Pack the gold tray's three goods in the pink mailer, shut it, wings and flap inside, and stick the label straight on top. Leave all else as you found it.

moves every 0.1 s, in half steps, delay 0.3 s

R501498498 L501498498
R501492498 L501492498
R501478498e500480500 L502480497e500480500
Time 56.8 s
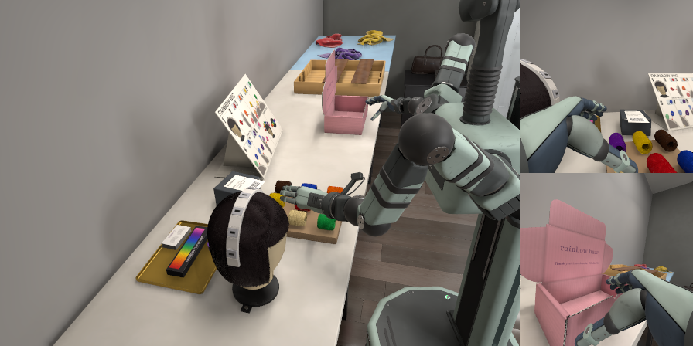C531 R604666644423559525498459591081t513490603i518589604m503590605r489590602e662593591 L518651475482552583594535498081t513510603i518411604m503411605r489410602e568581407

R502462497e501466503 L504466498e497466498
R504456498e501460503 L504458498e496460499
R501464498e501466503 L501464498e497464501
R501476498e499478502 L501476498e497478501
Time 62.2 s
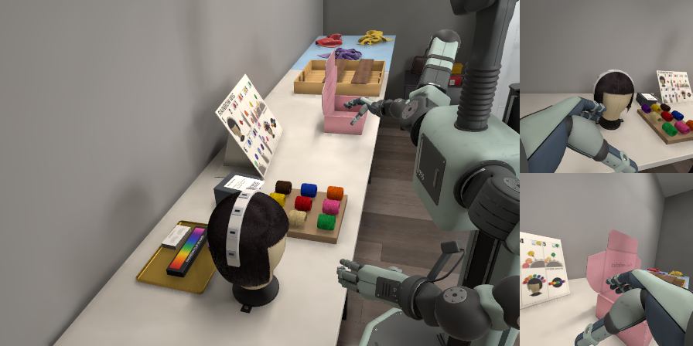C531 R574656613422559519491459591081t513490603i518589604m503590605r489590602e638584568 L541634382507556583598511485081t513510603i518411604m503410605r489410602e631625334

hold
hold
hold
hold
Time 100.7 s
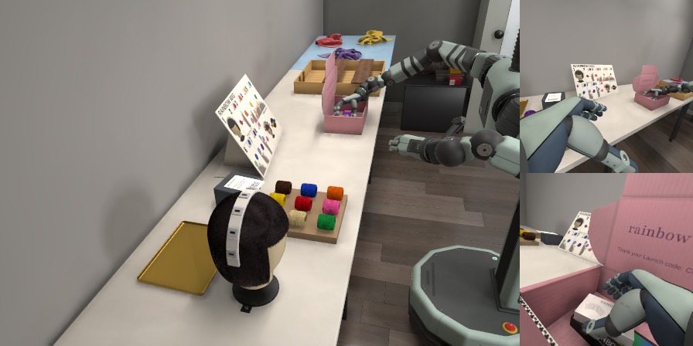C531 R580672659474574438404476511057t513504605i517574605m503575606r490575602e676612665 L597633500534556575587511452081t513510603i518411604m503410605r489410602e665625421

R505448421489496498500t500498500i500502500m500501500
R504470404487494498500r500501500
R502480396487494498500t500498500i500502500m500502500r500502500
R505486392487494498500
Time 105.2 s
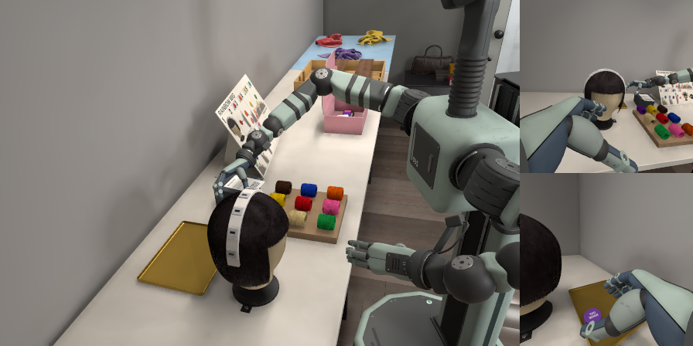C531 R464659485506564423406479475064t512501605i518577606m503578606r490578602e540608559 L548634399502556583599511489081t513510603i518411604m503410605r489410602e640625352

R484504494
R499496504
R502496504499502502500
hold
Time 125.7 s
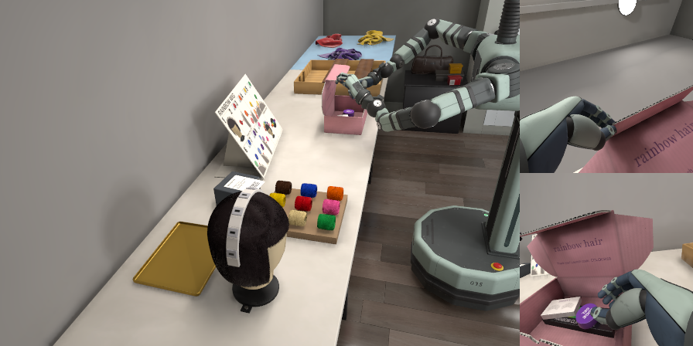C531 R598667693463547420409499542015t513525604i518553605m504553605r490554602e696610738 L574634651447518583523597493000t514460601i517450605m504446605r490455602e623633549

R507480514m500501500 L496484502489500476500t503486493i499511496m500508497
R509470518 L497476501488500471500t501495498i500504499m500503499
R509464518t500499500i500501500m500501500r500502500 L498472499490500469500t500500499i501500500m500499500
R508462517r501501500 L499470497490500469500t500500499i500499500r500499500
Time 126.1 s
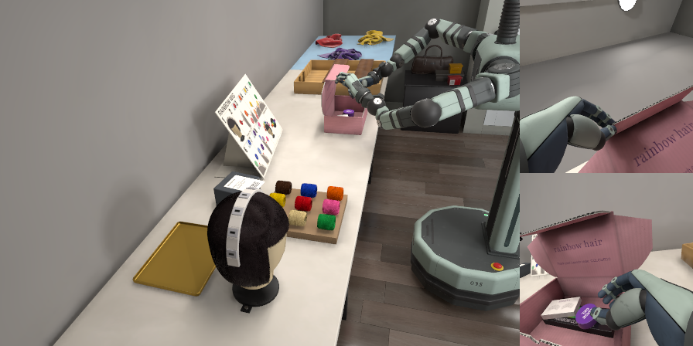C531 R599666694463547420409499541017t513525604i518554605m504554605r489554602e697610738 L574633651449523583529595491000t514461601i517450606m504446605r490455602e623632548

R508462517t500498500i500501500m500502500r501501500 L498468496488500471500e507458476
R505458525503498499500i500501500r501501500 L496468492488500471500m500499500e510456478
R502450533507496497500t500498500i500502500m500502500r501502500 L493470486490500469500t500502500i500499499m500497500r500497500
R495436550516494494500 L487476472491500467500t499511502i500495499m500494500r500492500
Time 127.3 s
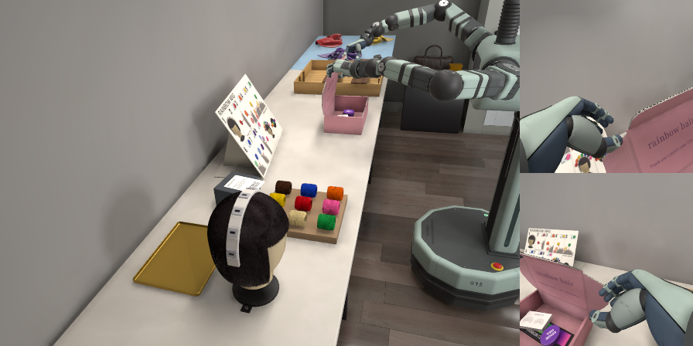C531 R596633721476567430405500532026t512520604i518558605m504559605r490559602e703590735 L566622639484568572583549472024t513477604i517442605m504439605r490442602e630605534

R473486504 L471502483498504463500t500501500m500502500
R473490501 L471508486497504464500
R472500496t500501500i500498500m500498500r500498500 L474516492497502464500t500499500i500501500m500502500r500502500
R471528478t500503500m500499500 L486542514498500474500m500501500
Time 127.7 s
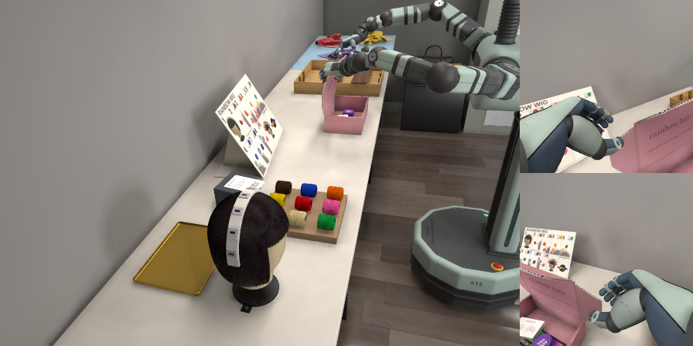C531 R590630724477569431405500532026t512520604i518559605m504559605r490559602e696588732 L560622635505571570592523470027t513480604i517441605m503440605r490441602e628600539

R472558462t501508499i500495499m500498499r500495500 L500566536497500486500t500493499i500503500m500502500r500505500
R478568457t500502500i500497500m500497500r500497500 L507572543t500498500i500502500m500503500r500503500
R486558459t500499500i500499500m500499500r500497500 L512558539t500497500i500504500m500504500r500503500e486536522
R495532475t500504499i500497499m500498500 L512532522t500498500i500502500m500502500r500501500
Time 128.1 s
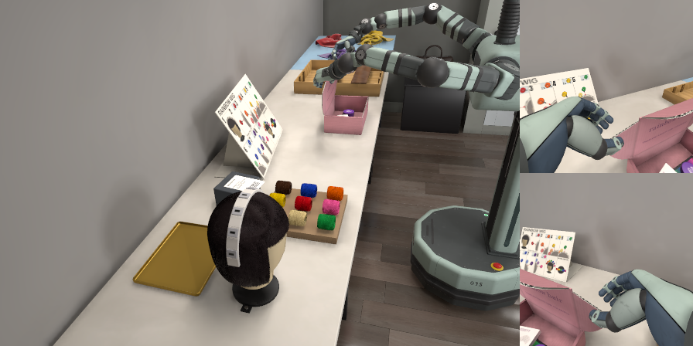C531 R583633721477569431405500532023t513522604i518557605m504558605r490558602e689591729 L556629636522569569595501468025t513479604i517442605m503442605r490442602e625599549

Rt500499500i500499500m500499500 Lt501493498i500504499m500502499r500502500
Rt500501500 L504498498t501492498i500504499m500503499
Rt500504499i500497499m500498499r500495500 Lt500492498i500505499r500502499
Rt500501501i500498500m500497500r500497500 Lt500494498i500504499r500502499
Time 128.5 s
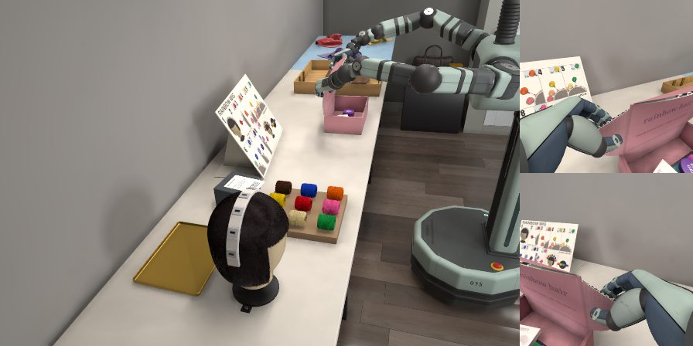C531 R580643715477569431405500532016t513526604i518553605m504555605r490554602e685595728 L557639643523569568595500468016t513474604i517446605m503445605r490445602e622605553

Rt500502501i500496500m500496500r500495500 Lt500495499i500504499m500502500
Rt500501501m500496501r500495500 Lt500495499i500504499m500503500
Rt500504500i500496500m500496500r500495500 L503498499t500495499i500504499m500503499
Rt500505500i500496500m500495500r500494500 Lt501494498i500505499m500503499
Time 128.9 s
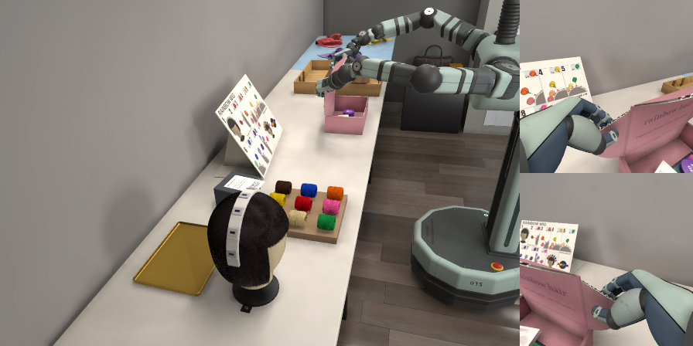C531 R580643715477569431405500532012t513527604i518551605m504552605r490551602e685595728 L557639642523569568595500468004t514466601i517450604m503448604r490448601e622605552

Ri500496500m500495500r500500499 Lt501493498i500506499m500503499
Rt500504500i500496500m500495500 Li500506498
Rt500505500i500496500m500495500 Li500506498m500503499
Rt500503500i500498500m500499500 Lt501492497i499507498m500504499
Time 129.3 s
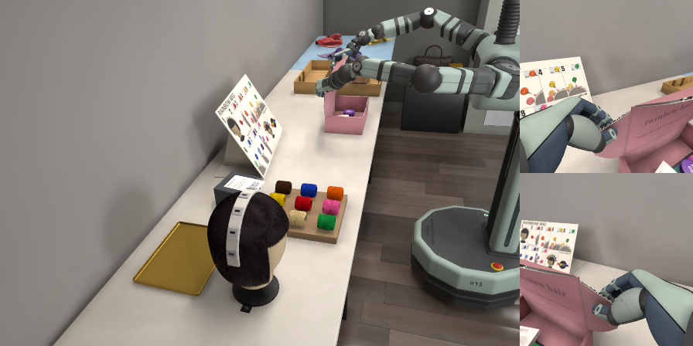C531 R580643715477569431405500532004t513530604i518547605m504548605r490546603e685595728 L557639643523569568595500468000t514464601i517452604m503450604r490448601e622605553

Rt500507497i499497498m500498498
Rt501513494i499494497m500497497r500499500
Rt502517492i499491496m500495497 Lt501491496i500507497
Rt502515493
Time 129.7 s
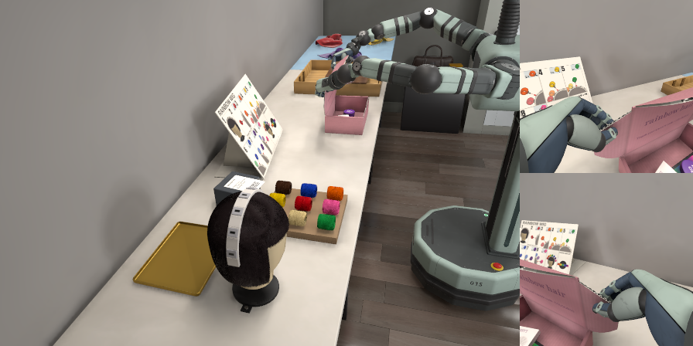C531 R580643715477569431405500532000t513532605i518545606m503545606r490548602e685595728 L557639643523569568595500468000t513464602i517452604m503451604r490448601e622605553

Rt502515494r500499500
Rm501494497
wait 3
R504496498
Rr500498499 L504498498
R504496498
hold
hold
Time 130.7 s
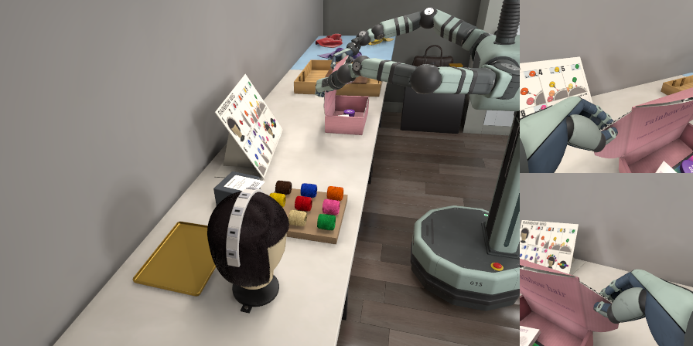C531 R580643715477569431405500532000t513534604i518544605m504545605r490546602e685595728 L557639643523569568595500468000t513463602i517452604m503451604r490448601e622605552

R511498495501516496500 L512498496496486495500
R518498491501530488500e518474502 L522498496494470491500
R521496487500536486500e516472498 L527498496492464490500
R519496486500536486500 L523498498492464487500
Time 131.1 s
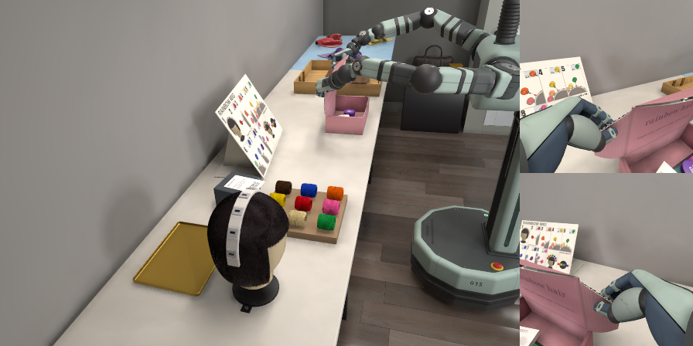C531 R581643715475569433407501536000t513534604i518544605m504545605r490546601e687593728 L558639642521570568596499472000t513463602i517453604m503451604r490448601e622604552

R514498486498536484500 L521498502492464487500
R512498486497536486500 L520500506494464487500
R511498483494536487500 L521500509494464487500
R511498481494536487500 L522500510496466485500
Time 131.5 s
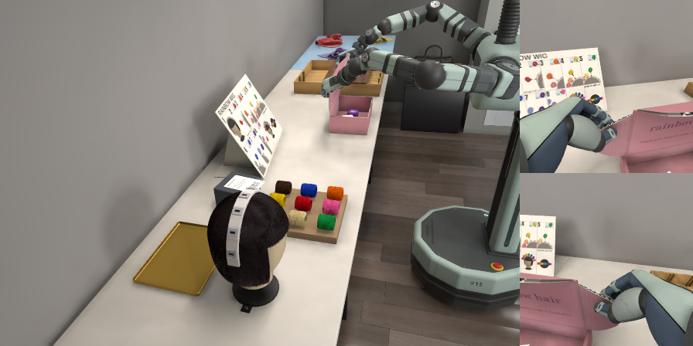C531 R584643713467572439418510556000t512534604i518543605m504545605r489548602e690588728 L562639641510572568599490495000t512463602i517453604m503450605r490447602e623602551

R508498477493536486500 L523500513498466484500
R507498476492536487500 L522500514500464486500t504491497i500506498m501506498
R505500474491536489500 L519500518501464484500
R503500473488534489500t505515494i499493497 L517502518503466485500
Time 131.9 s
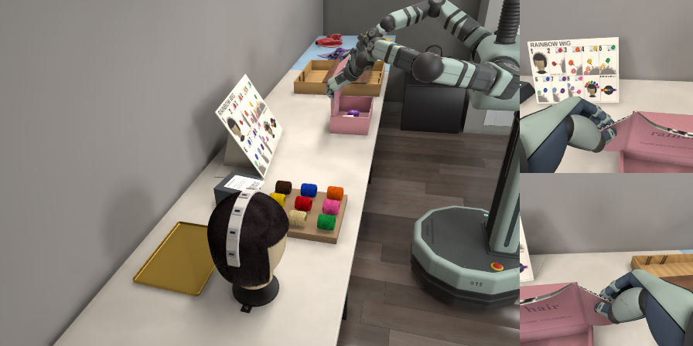C531 R586643711458574448441521578000t511534604i518543605m504546605r489549602e689582723 L565639642498574567594480526000t512463601i517453604m503450605r490446602e623596558

R502500475487534491500 L517502518503466485500
R501502477487536491500 L517502518506466484500e507476558
R499502476487536491500 L516502520507464486500e514468555
R499502473484536492500 L516502520507464486500e516468559
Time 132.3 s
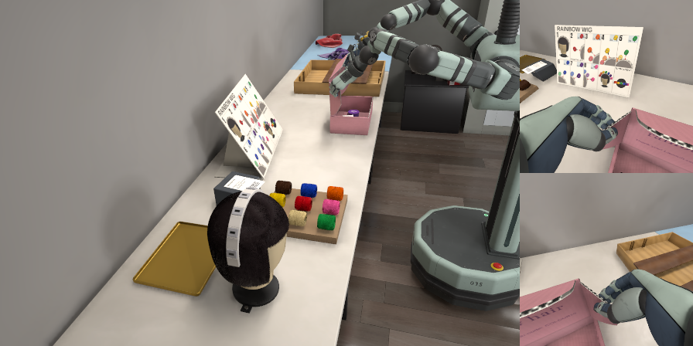C531 R587643708451574454462529587000t513534604i517544605m504546605r489546602e686579719 L567639643489574566584471546000t513464602i518452604m504450605r490448601e623593565

R498504470483534493500 L514504522509466487500e516472559
R501506467485532497500 L519506522509468489500t502488495e517476550
R517516461491520503500m499493498 L533516515508480498500e512484522
R532528459495506511500 L548526508507494507500e508486496
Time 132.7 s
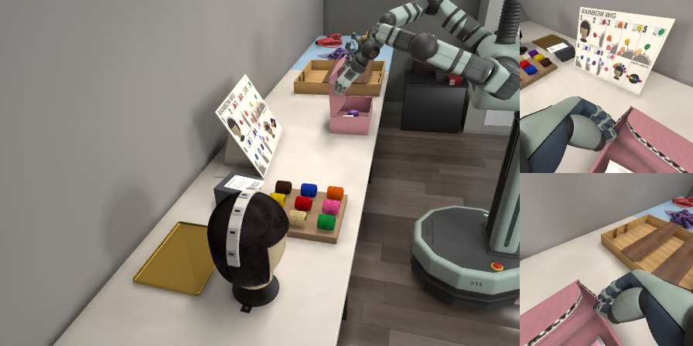C531 R587642705442573463491540591001t513533604i517545605m504547605r489547602e679577711 L570639647477572565563460567001t514465603i518452604m504451605r490448601e627585578

R542540463498498513500i500490496m500491496r500499500 L554538502507502512500e506490484
R541548467500496514500 L552546498507504512500
R535556473500494514500 L544554496507504512500
R530562477499494512500t502516494m500489495 L537558496507504512500i499510496m500505498
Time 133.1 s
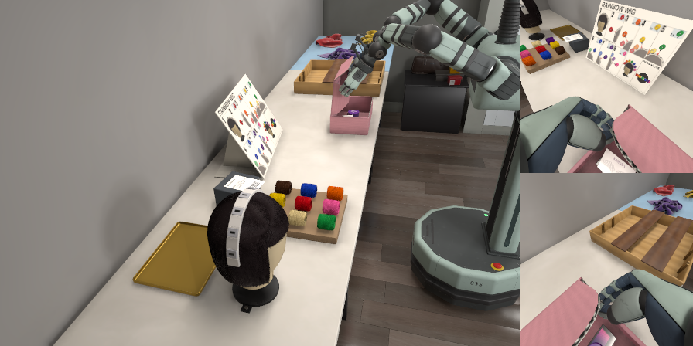C531 R593645700433568469498540592004t513532604i518548606m503549607r490546601e681577712 L578642647466568566558460571003t514466603i518450605m504450605r490448601e629581578

R527564482499494512500 L531560494507504512500
R526562486499494512500 L526560491507504512500
R526560493501494513500 L523558487506506513500
R524556499501494513500 L519554486504506512500
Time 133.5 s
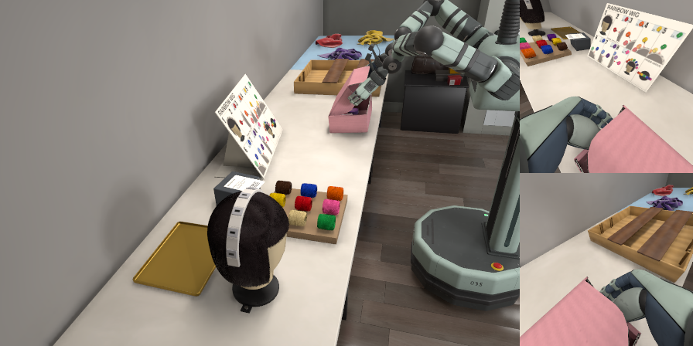C531 R600654697427562471494536593004t513532604i519548606m503549606r489546602e682579715 L585651645461562568562463569003t514466603i518450605m504450605r490448601e628582576

R516538501500494507500t504516495i498487495m501491496r500499500 L511536491503504507500
Li499507498
R504508498 L503506499501502498500
Rt505519493
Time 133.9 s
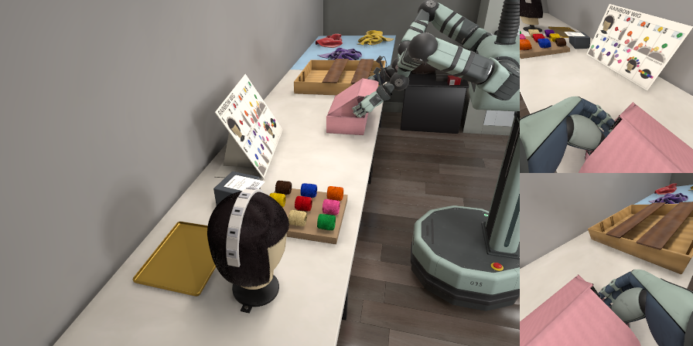C531 R605665696422555471488532594004t512531604i519547606m502548606r490545601e679585717 L589662641457556571567468567003t513466603i518452604m504450605r490448601e626588578

Rt505518494i499490496r500501501 Li499506499m500504499
Rt505516495i499491497m501492497 L501504498502504497500t502488495i500505499
Rt505515496 L501502498504508493500t502492497i500503499m500503499
Rt505514496i499492497m501493497r499502501 L501500498504508493500t500497499i500501499m500501499
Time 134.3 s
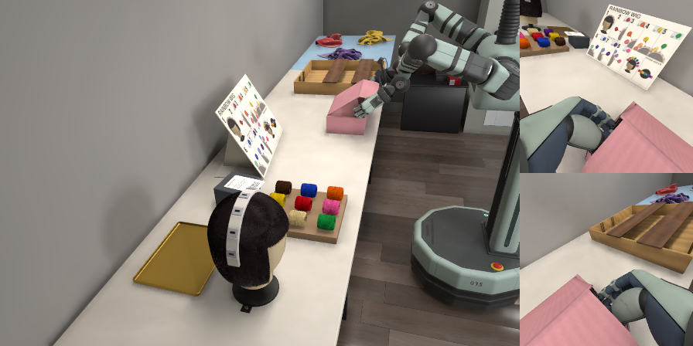C531 R605665697422555470487532594004t512530605i518547606m502548606r490544601e679586718 L589662641456555572568468566003t514467603i517452604m504450605r490448601e625588578

L502498497506510494500t500499500m500501500
Rt504514495m501494497 L503496495507510493500t500499500i500500499m500499500r500499500
Rt504514496i500493498 L504492493510512492500
L507486490514520493500t500498499i500499500
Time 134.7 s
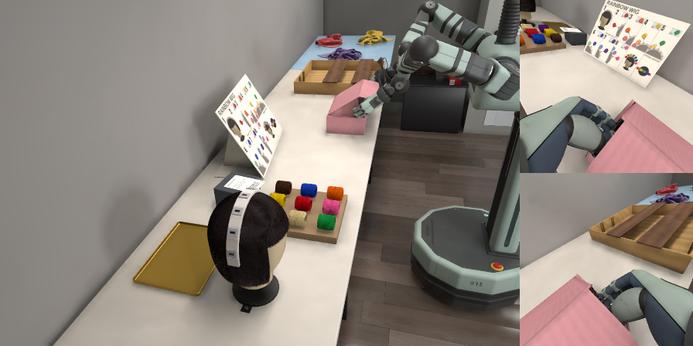C531 R605665697422555470487532594005t513529605i518546606m503547606r490544602e679586718 L589662641461554574569464562005t514468604i518451604m504450605r490448601e625589574

L510482485520526492500m500499500r500498500
Rt502513496 L509480475524528489500t501500498i500496500m500496499r500495500
Ri499494497 L504482469524528489500t501500499i500498501m500499500r500498500
L495488458524528489500t501504499i500495501m500496500r500496500
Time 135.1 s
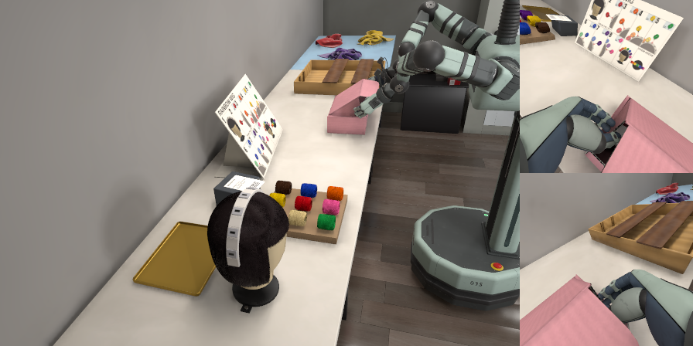C531 R605665697422555470487532594005t514529605i518546606m503547606r490544602e680586718 L590660640473549583574456551010t513472605i518450604m504448606r490447601e625590561

L488490449522530493500t500505501m500498500
L489480452514528504500t499508501i500493500m500495500r500494501
L494468462503524517500t499504501i500497500m500498500r500497501
L501460481493518524500t499506500i500495500m500496500r500495500
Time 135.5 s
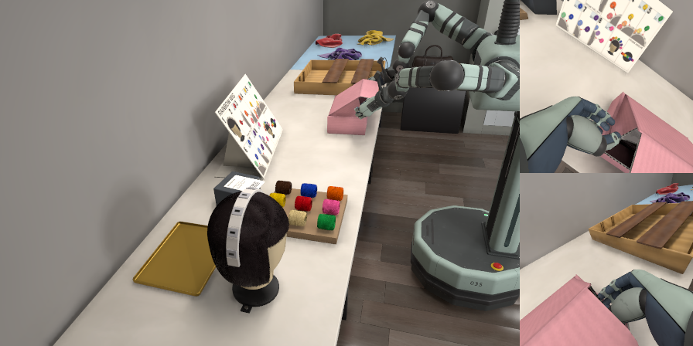C531 R605665697422555470487532594005t514529605i518546605m503547606r490544602e680586718 L591656633494535593578443526015t514473603i518446605m504445605r490443601e630598537

L506458494487514530500t500502500i500498500m500499500r500498500
Rt501512497 L507456500485512533500t500505500i500495500m500496500r500496500e508490496
L507456500485512533500t500502500i500498500m500498500r500499500e508490496
L508456498483512532500t500505500i500495500m500495500r500496500e508488496
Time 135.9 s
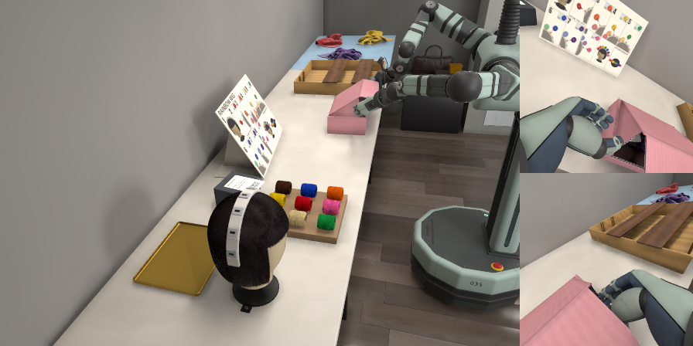C531 R605665696422555470487532594004t514530605i518546605m503547606r490544602e680586718 L590648626505537593589457512027t513480604i518440605m504441605r490437602e638602523

Re501512510 L507458500484510530500t500502500i500499500m500498500r500498500
L510462507484510530500t500505500i500496500m500496500r500495500
L513466513485510533500t500502500i500499500m500499500r500499500
L518474527485512533500t500505500i500496500m500496500r500496500
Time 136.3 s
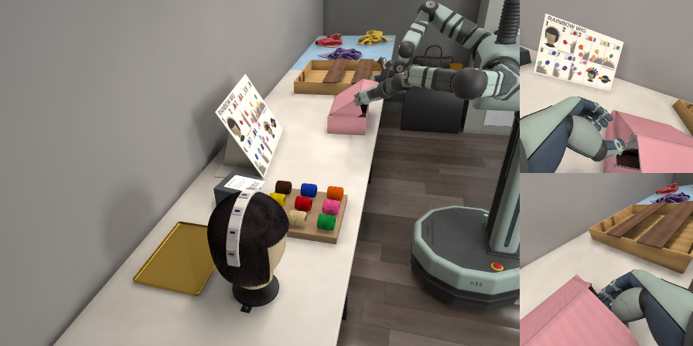C531 R605665696422555470487532594005t514529605i518546605m503547606r490544602e680587719 L592640626502548588598481508035t513484604i518436605m504437605r490434602e640599522

L520482538484512530500t500502500i500499500m500499500r500499500
L524490550484510530500t500505500i500496500m500496500r500496500
L529496558485510533500t500502500i500499500m500499500r500499500
L530500563485512533500t500504500i500496500m500495500r500497500
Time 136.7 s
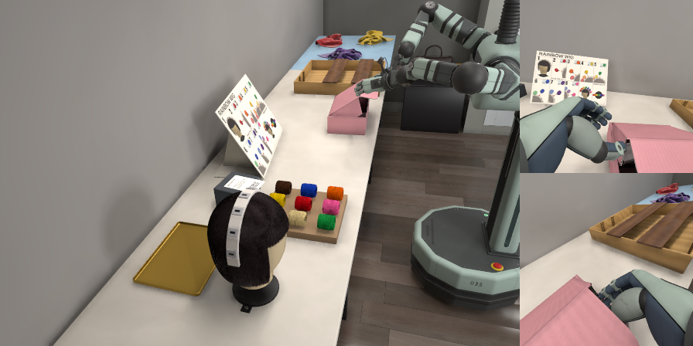C531 R605665696422555470487532594005t514529605i518546605m503547606r490544602e680587719 L595634630496558582600506500042t512488604i518433605m504434605r490431602e639595525

L528498562486512532500t500501500i500499500m500499500r500501500
L529500561484510530500t500504500i500496500m500496500r500497500
L531500562483510532500t500501500i500499500m500499500r500499500
L530500563485512533500t500504500i500496500m500496500r500496500
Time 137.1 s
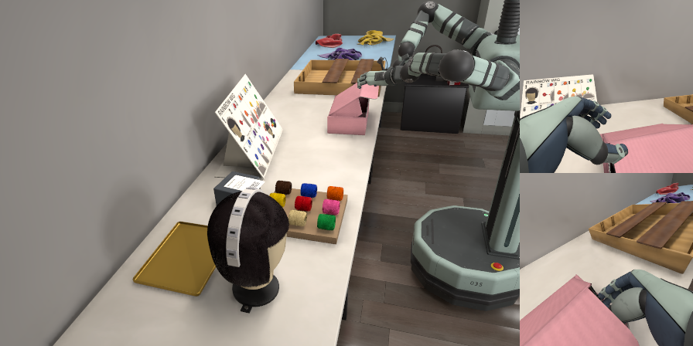C531 R605665696422555470487532594005t514529605i518546605m503547606r490544602e680587719 L600634641489564576596526492047t512491604i518431605m504431605r489429602e635591534

Rt500513496r499503501 L529500558487510530500t500504500m500496500e482490570
L518500534492506519500i500497500
L507498512
hold
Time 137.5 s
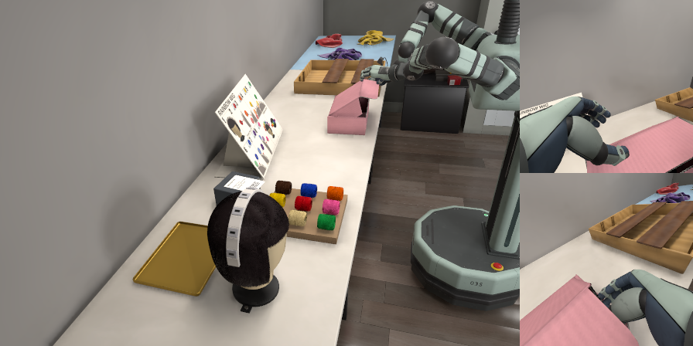C531 R605665697422555470487532594005t513529605i518546605m503547606r490544602e680587719 L606635655478568570585549479055t512494604i518427605m504427605r489426602e629585553

hold
hold
L502500501
hold
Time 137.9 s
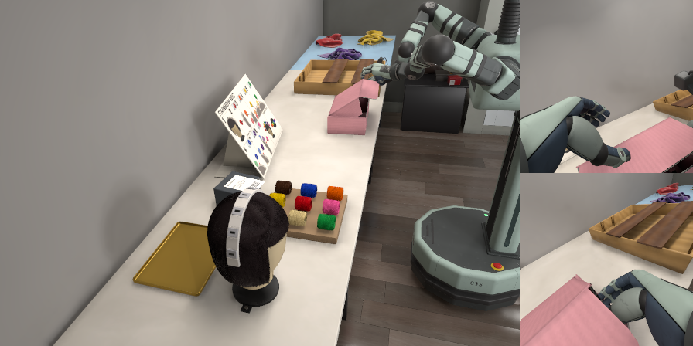C531 R605665697422555470487532594005t513529605i518546605m503547606r490544601e680587719 L607635657476568569583551478058t512496604i518426605m504425605r489425602e629584555

L501500503
hold
L502500501
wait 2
L503514543499496502500
L507530584499492502500
R503508502496498499500 L510542586501492503500
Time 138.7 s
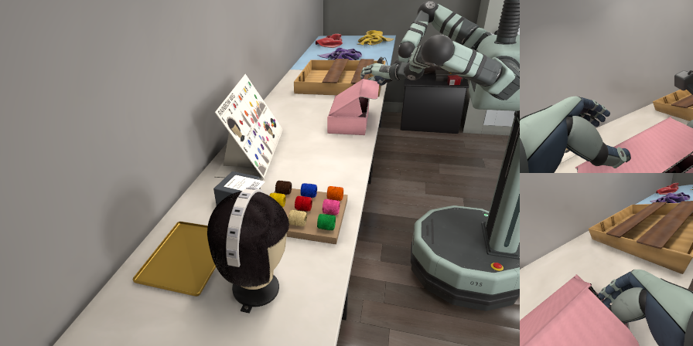C531 R605665697422555470487532594005t513529605i518546605m503547606r490544601e680587719 L607635657477568569583551478058t512496604i518426605m504425605r489425602e628585556

R503508502496496499500t501509497i499495498m501495498 L507542558501496506500
R504506498494492498500t500503499i500498499m500498499r500501500 L503526524501498506500
R505504496492490497500t500499500i500501500m500501500 L502508504
R508500498491488499500r500502500 L503500499
